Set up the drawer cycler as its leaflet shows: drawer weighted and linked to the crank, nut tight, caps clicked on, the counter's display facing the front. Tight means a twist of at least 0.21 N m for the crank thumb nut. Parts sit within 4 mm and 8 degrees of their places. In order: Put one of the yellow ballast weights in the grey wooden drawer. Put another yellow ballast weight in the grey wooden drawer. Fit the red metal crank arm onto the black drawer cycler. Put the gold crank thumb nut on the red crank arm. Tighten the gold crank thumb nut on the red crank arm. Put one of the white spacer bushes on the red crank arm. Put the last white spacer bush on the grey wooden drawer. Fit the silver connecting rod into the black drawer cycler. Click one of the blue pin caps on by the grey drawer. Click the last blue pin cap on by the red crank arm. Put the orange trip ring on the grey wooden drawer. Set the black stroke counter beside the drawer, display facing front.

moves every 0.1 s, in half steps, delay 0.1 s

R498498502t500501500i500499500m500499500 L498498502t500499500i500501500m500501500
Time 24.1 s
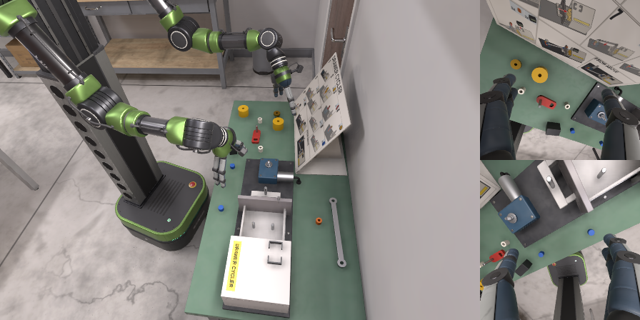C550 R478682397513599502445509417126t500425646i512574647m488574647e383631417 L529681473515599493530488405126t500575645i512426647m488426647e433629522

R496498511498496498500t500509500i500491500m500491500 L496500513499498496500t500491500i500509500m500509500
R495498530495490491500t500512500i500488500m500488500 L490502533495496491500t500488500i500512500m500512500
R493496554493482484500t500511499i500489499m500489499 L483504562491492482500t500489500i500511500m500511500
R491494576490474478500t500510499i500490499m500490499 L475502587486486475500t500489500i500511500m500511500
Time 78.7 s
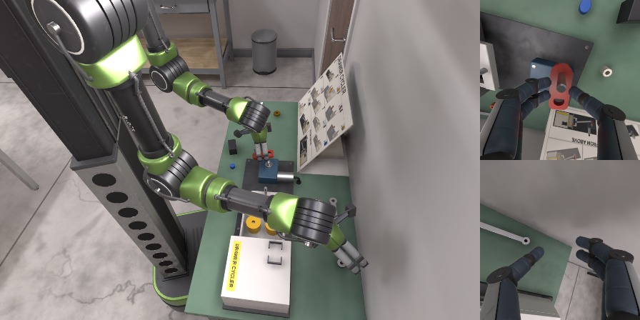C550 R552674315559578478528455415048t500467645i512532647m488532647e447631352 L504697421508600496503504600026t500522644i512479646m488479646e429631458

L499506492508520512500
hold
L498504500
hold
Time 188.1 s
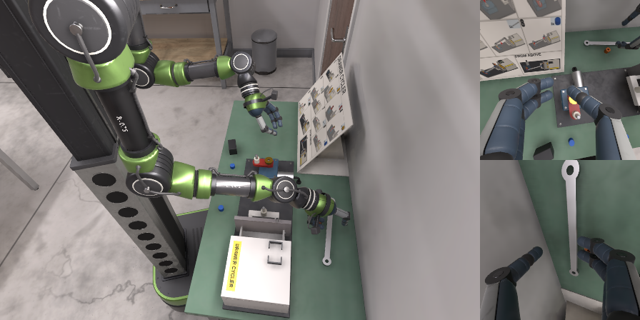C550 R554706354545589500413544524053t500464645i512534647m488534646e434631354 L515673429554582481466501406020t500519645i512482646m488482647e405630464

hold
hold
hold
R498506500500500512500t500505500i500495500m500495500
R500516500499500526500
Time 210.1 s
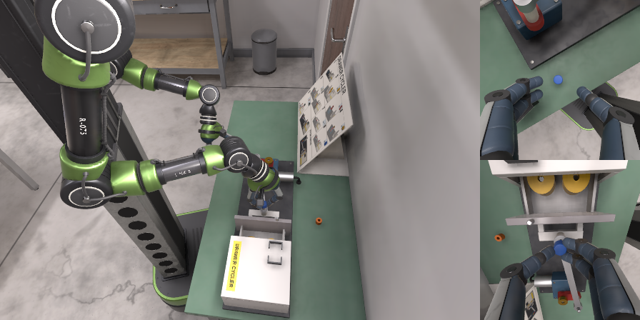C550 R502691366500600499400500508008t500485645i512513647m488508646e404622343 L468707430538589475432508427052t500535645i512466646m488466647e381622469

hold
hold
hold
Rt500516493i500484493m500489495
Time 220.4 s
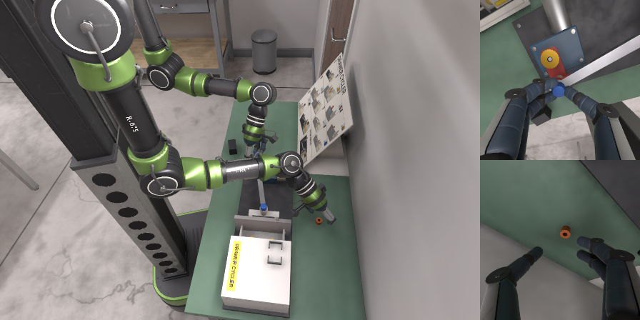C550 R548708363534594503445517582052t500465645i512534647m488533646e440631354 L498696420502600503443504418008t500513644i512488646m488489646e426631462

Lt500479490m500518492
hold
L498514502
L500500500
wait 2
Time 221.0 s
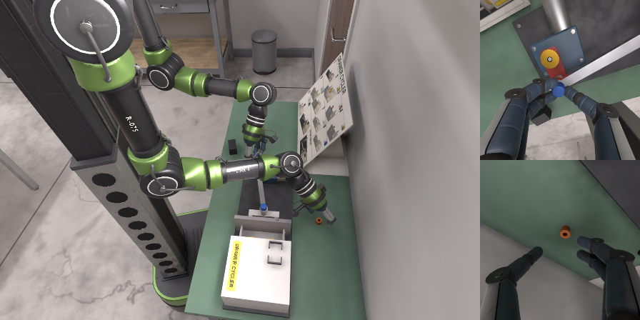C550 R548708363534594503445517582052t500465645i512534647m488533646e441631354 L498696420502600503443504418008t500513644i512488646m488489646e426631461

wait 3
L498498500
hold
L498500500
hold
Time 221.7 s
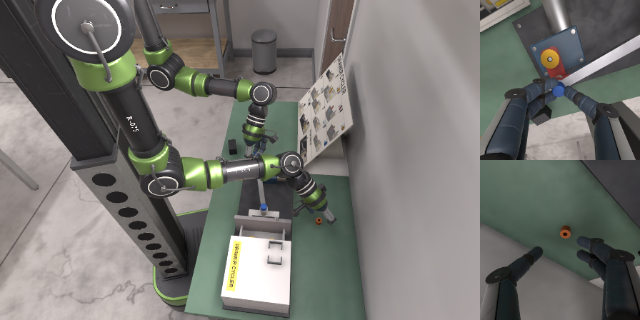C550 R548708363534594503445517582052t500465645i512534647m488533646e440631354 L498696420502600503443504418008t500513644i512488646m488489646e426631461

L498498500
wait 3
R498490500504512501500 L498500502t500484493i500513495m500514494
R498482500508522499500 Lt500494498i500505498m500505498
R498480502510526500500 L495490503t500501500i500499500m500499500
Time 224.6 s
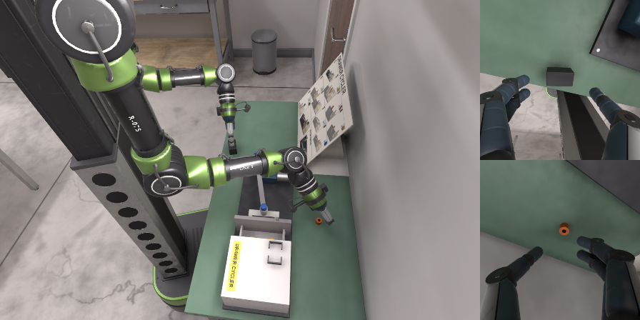C550 R548706363534594503459512591052t500465645i512534647m488533646e442631354 L474703453499599489508489401092t500555645i512446647m488446647e392626455

R504530503497500530500t500505500i500495500m500495500
R506536503497500538500t500505500i500495500m500495500
R506538501497498540500t500505500i500495500m500495500
R504538501497498538500t500505500i500495500m500495500
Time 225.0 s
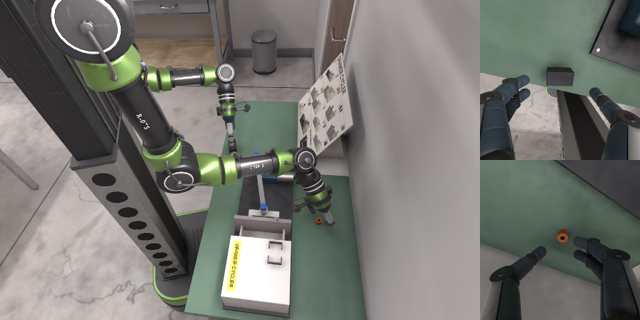C550 R548712363518598501458506590040t500471646i512528647m488528647e450631356 L474703453499599489508489401092t500555645i512446647m488446647e392626455

R502536500497500530500t500505500i500495500m500495500
R500534500498500522500t500505500i500495500m500495500
R498526500t500505500i500495500m500495500
R498518500t500505500i500495500m500495500
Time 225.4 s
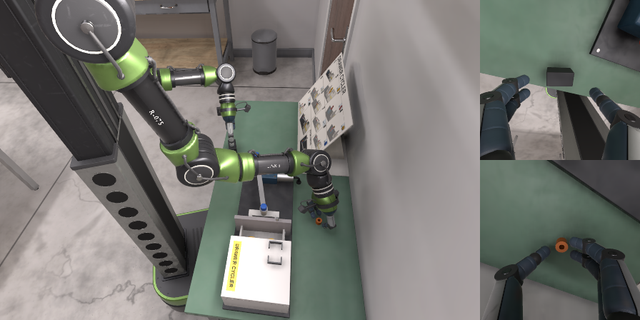C550 R548718364502600500457501590028t500477645i512522647m488522647e461629359 L474703453499599489508489401092t500555645i512446647m488446647e392626455

R498510500500500502500t500505500i500495500m500495500
Rt500505500i500495500m500495500
Rt500505500i500495500m500495500
Rt500505500i500495500m500495500
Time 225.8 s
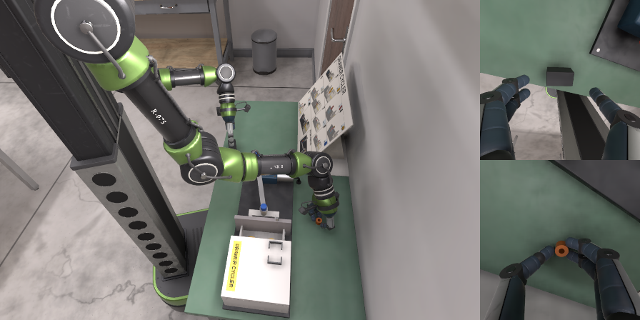C550 R548720363500600500457500590016t500483645i512516647m488516647e464629360 L474703453499599489508489401092t500555645i512446647m488446647e392626455

Rt500505500i500498500m500495500
Rt500500499i500500499m500494500
Rt500504498i500496498m500497498
Rt500509496i500491497m500495497
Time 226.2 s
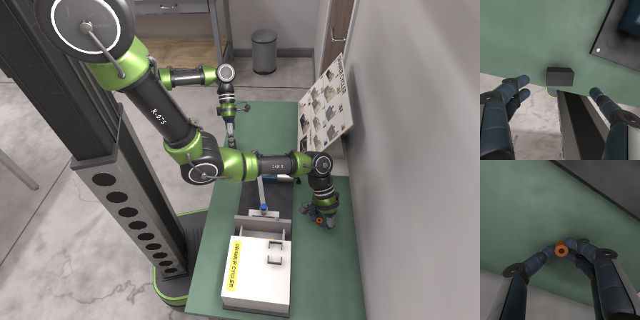C550 R548720363500600500457500590012t500485646i512515647m488512647e464629360 L474703453499599489508489401092t500555645i512446647m488446647e392626455

Rt500511496m500495497
hold
R498490500t500509497m500494498
R498476500i500491497
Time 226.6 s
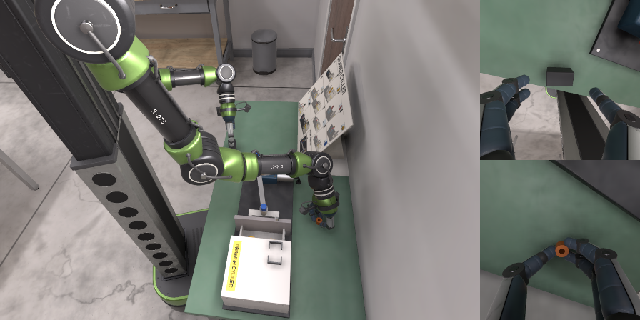C550 R548720363500600500457500590009t500487645i512515647m488512646e464629360 L474703453499599489508489401092t500555645i512446647m488446647e392626455

R498456500
R500434500
R498410502t500509496i500490496m500493497
R498388502
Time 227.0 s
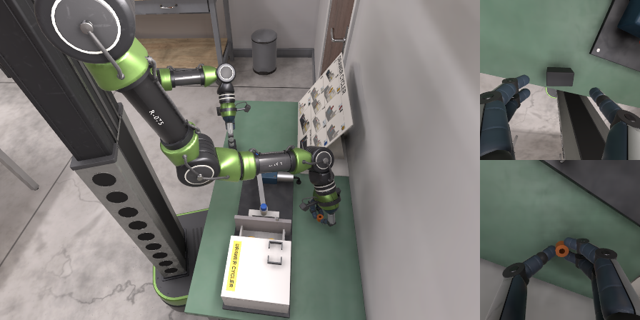C550 R548712363500600500457500590009t500487645i512515647m488512646e462629359 L474703453499599489508489401092t500555645i512446647m488446647e392626455

R484376497500504500500t500511496i500489496m500492497
R463374490500510502500t500512495i500488496m500491497
R432396482500518502500
R399430472500526502500
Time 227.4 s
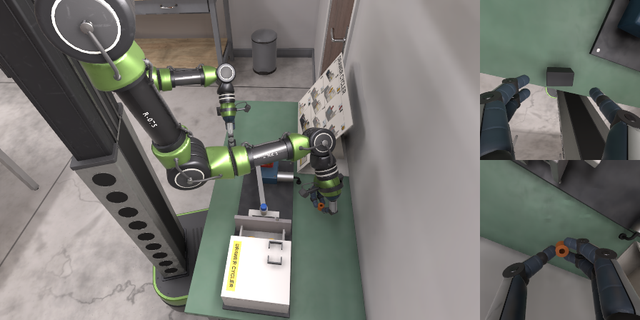C550 R546693363501600500459500591009t500487645i512514647m488512646e456630358 L474703453499599489508489401092t500555645i512446647m488446647e392626455

R376462466500532502500
R368484463500536500500
R376494464500534500500
R390500469500530502500
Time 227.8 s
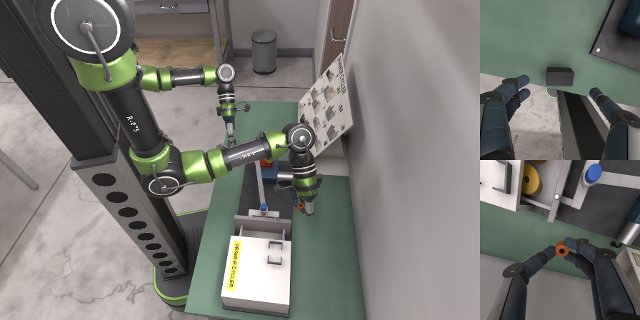C550 R527687358501600500476500597009t500487645i512514647m488511646e441631354 L474703453499599489508489401092t500555645i512446647m488446647e392626455

R413502475500524502500
R434504482500518502500
R457506488500512502500
R477506494
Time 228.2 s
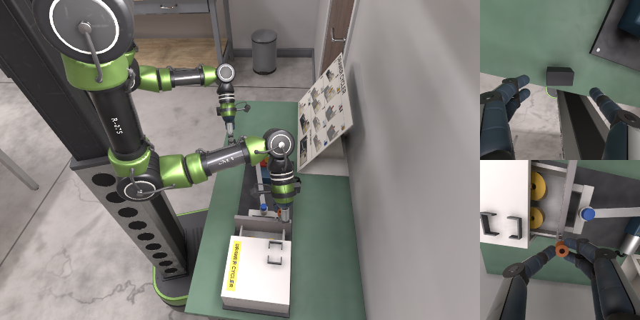C550 R514687354500600500489500599009t500487645i512514647m488511646e428630351 L474703453499599489508489401092t500555645i512446647m488446647e392626455

R488506498
R496506499
hold
hold
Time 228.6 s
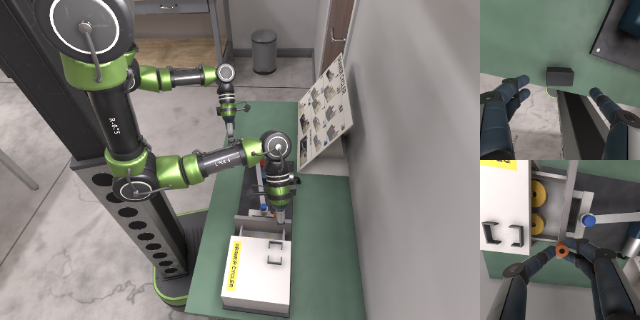C550 R512688353500600500491500600009t500487645i512514647m488511646e426630351 L474703453499599489508489401092t500555645i512446647m488446647e392626455

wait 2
R498500500
R500504500504500501500
R500506498506500501500
R500508498508500499500
R500508498
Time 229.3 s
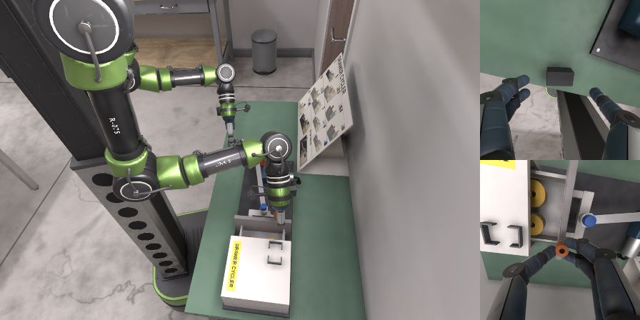C550 R512689353499600501490499600009t500487645i512514647m488511646e427630351 L474703453499599489508489401092t500555645i512446647m488446647e392626455

R498510500504500501500
R498512500
R498512500
R500512500
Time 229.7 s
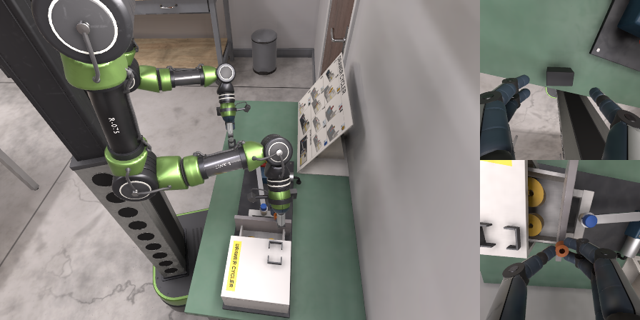C550 R512691353499600504490496599009t500487645i512514647m488511646e426630351 L474703453499599489508489401092t500555645i512446647m488446647e392626455

R500512500
R498512500
R498512500
R498512500t500511496i500487495
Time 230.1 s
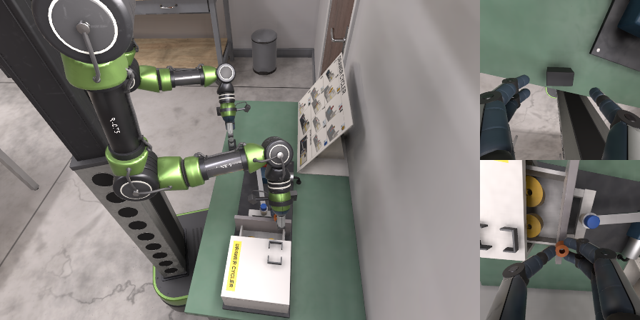C550 R512693353499600504491496599009t500487645i512514647m488511646e427630351 L474703453499599489508489401092t500555645i512446647m488446647e392626455

R498512500
R498510500
hold
hold
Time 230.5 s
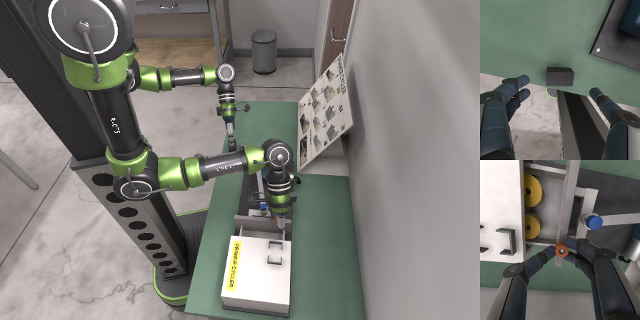C550 R512694353499600504491496599009t500487645i512514647m488511646e427630351 L474703453499599489508489401092t500555645i512446647m488446647e392626455

hold
R500500500
hold
hold
R498500500
hold
hold
R500500500
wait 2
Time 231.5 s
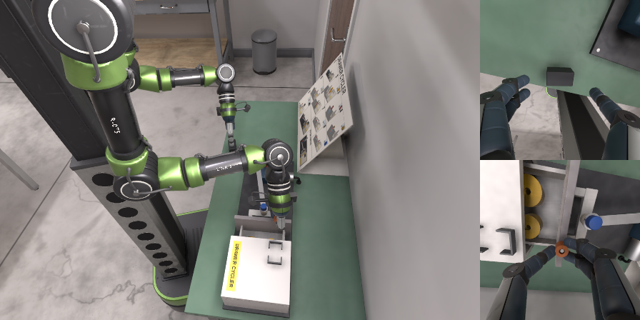C550 R512694353499600504491496599009t500487645i512514647m488511646e427630351 L474703453499599489508489401092t500555645i512446647m488446647e392626455

R498500500
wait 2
R498502500t500509496i500490496m500494497 L500508498503500509500t500496500i500502500m500502500
Rt500503499i500496499m500498499 L501518496505500519500t500495500i500504500m500504500
R498492500500500498500t500499500i500501500m500501500 L503530496507500532500t500495500
R498478500501500496500t500498500i500502500m500502500 L505536495508500538500t500495500i500504500m500504500
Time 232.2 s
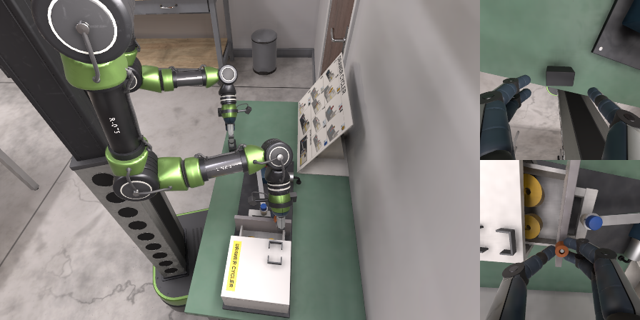C550 R512694353499600504491496599010t500486645i512514647m488512646e427630351 L474704453494599491509491401086t500551645i512448647m488448647e394627456

R497456495498500487500t500497500i500503500m500503500 L505538495508500538500t500495500i500504500m500504500
R495436493496500477500t500496500i500504500m500504500 L503538494508498536500t500495500i500504500m500504500
R490424488493502458500t500489500i500511500m500512500 L501536496507498530500t500495500i500504500m500505500
R487422483492502442500t500486500i500513499m500516500 L501536496504500521500t500495500i500504500m500505500
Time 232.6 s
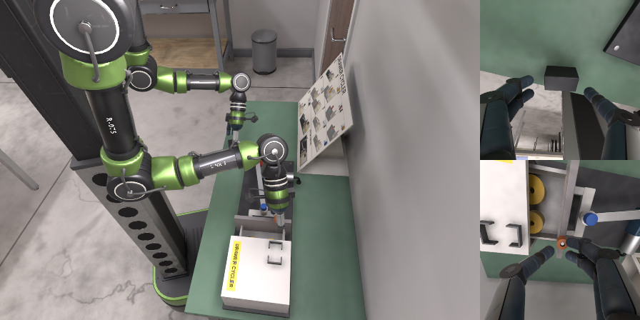C550 R512687352507600503490498599018t500482645i512519647m488516646e423629350 L474711452473596495510497401076t500546645i512452647m488452647e405630460

R485432483490502439500 L498528498504500513500t500495500i500504500m500505500
R487444483492502444500i500506500m500507500 L498518498t500495500i500504500m500505500
R492458488493502456500 L498510500t500495500i500505500m500505500
R495470491498502467500t500499500 L500504500t500495500i500505500m500505500
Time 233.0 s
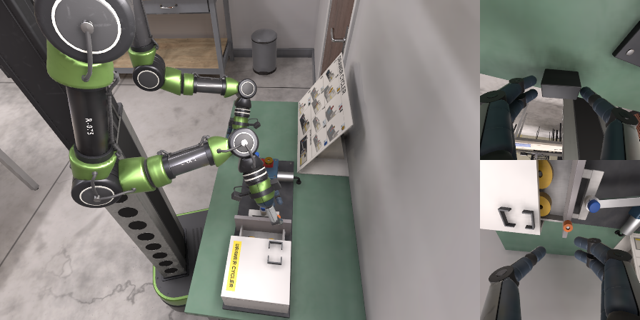C550 R511677350537593498492505600044t500469645i512530646m488530646e408624344 L474715452466594497511500401065t500540645i512457647m488458647e411631462

R499482496 Lt500495500i500505500m500505500
R498492498500500490500 Lt500495500i500505500m500505500
Lt500495500i500505500m500505500
Lt500499500i500505500m500505500
